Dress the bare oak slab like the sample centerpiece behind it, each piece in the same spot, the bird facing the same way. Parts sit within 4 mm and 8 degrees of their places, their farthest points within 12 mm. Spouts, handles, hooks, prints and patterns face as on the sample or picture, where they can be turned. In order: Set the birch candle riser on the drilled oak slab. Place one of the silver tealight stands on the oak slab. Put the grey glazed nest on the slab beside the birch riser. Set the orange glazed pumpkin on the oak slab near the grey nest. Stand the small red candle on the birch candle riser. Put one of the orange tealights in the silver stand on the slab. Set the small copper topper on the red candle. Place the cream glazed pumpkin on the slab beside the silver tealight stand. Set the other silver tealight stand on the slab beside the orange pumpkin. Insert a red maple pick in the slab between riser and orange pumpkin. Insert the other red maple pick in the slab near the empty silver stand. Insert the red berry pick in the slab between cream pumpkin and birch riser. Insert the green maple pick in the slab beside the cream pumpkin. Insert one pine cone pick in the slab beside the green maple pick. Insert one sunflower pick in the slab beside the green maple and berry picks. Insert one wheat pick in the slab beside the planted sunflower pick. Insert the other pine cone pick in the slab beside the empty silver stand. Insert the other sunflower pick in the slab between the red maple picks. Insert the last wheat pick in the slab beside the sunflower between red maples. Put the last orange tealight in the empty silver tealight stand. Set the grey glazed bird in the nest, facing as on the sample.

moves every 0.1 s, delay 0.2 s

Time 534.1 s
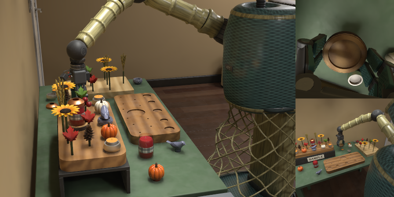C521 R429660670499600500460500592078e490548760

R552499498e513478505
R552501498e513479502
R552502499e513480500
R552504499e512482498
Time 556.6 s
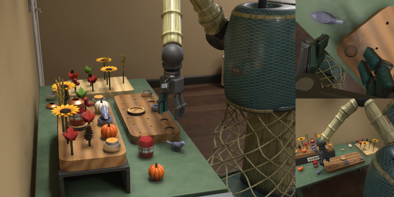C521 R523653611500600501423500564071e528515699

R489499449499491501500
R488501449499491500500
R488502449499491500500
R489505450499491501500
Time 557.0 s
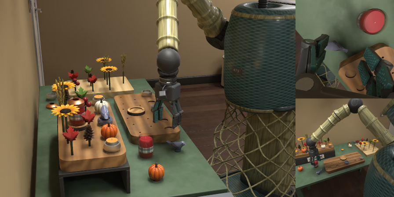C521 R518652589500600501415500553071e524527687

R489506450499491501500
R490509450500491500500
R489511450500491500500e501546467
R489513450499491501500e503548468
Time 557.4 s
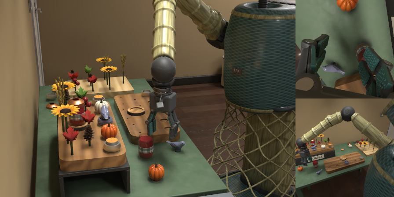C521 R513655567501600501409500541071e524544673

R490514454499492501500
R493515467499494501500
R496516481499496501500
R498509493
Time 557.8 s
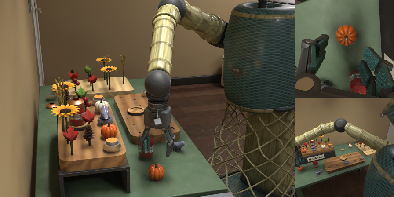C521 R509661548500600501405500530071e526565659

R500503498
hold
R501500500499500500500
hold
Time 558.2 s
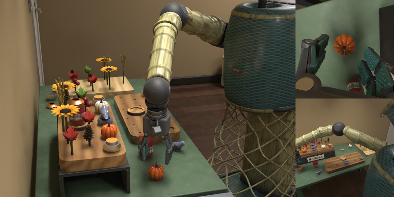C521 R508663546500600501404500528071e527568658

hold
hold
R500500500
R500500500
hold
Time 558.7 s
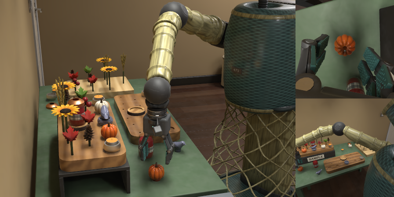C521 R508663546500600500404500528071e527567658

hold
R501509500
R501518501
R501525501
R500526501
R500524501
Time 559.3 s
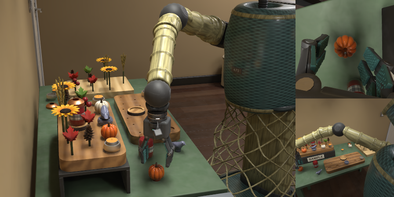C521 R508669546500600500404500528071e527571657

R500519500
R500512500
R500506500
hold
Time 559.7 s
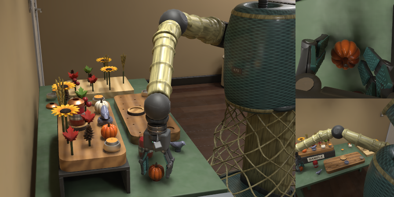C521 R508678546500600500404500528071e527575655

hold
R500500500500500500475
hold
hold
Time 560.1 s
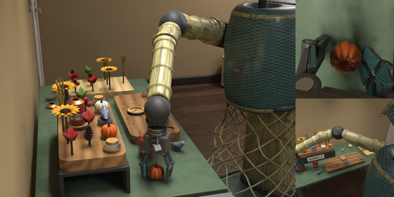C521 R508679546500600500404500528071e527576655

hold
hold
hold
R502489504500500500492
R505479509e496479510
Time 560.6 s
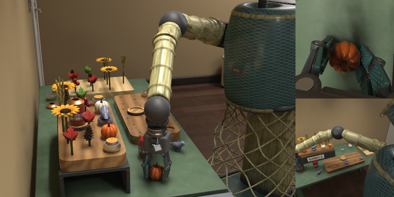C521 R508679546500600500404500528053e527576655

R512477523e493464518
R519482537e492453525
R522483544e494450528
R523484546e497454528
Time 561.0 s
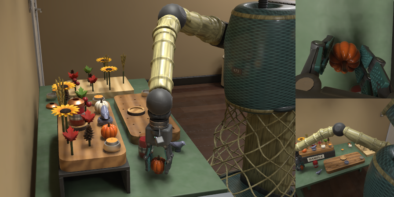C521 R512672553499600499404500528053e524560663

R523485546e499458528
R522486546e500461528
R519486547e500463528
R515488549e500465530
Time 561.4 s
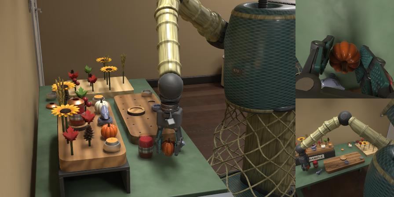C521 R522666573499600499404500528053e524541675

R511491550e499469531
R507493551e497472532
R503494552e495475533
R499497553
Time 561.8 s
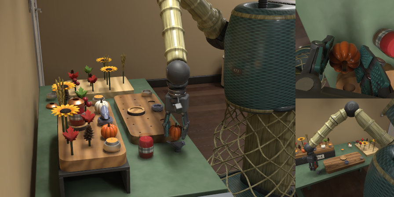C521 R528661594499600499404500528053e524526689

R494499553
R490501551
R488503550e490487532
R486504551e489490533
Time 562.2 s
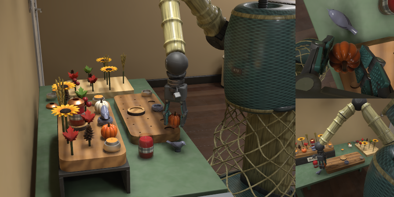C521 R527660617500600499404500528053e522517704

R486503550e491490533
R487504546
R491507534
R495511520
